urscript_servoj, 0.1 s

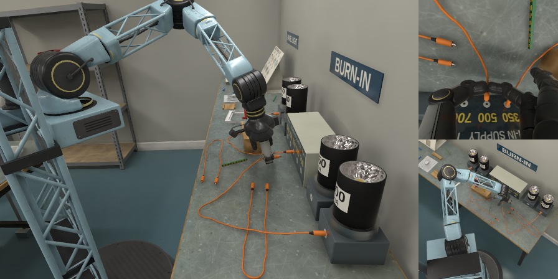R joints -4 70 -64 116 -82 -58 18, 537 -420 63, 23 -8 -97, 65 75 9, 0, tips 0 -13 159, 30 94 176, 0 8 161, -30 94 176. Torso joints 574. Base. Camera -148 -926 547, 58 69 -43, 74 -67 -8
servoj([-0.0705, 1.2171, -1.1110, 2.0331, -1.4289, -1.0164, 0.3056])
rq_move(255)
set_thumb([0.000, -0.013, 0.159])
set_index([0.030, 0.094, 0.176])
set_middle([0.000, 0.008, 0.161])
set_ring([-0.030, 0.094, 0.176])
set_torso([0.574])
set_base([0.000, 0.000, 0.0000])

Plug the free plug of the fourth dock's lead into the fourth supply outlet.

servoj([-0.0605, 1.2356, -1.0991, 1.9804, -1.4363, -0.9959, 0.3980])
set_thumb([0.000, -0.006, 0.155])
set_index([0.030, 0.095, 0.176])
set_middle([0.000, -0.003, 0.154])
set_ring([-0.030, 0.095, 0.176])
set_base([0.000, 0.000, 0.0002])
